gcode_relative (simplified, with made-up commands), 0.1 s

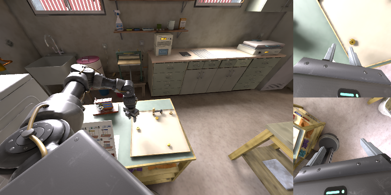R 449 -468 1203, 0 0 -100, 0 -100 0, 110. L 443 409 902, 0 0 -100, 0 -100 0, 40. Base. Head 35 41. Camera 119 48 1543, 61 43 -66, 57 -82 0

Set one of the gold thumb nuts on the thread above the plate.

T2 G91 G1 X0.0 Y-12.9 Z-9.0 A-0.2 B-0.1 C1.1 S39.5
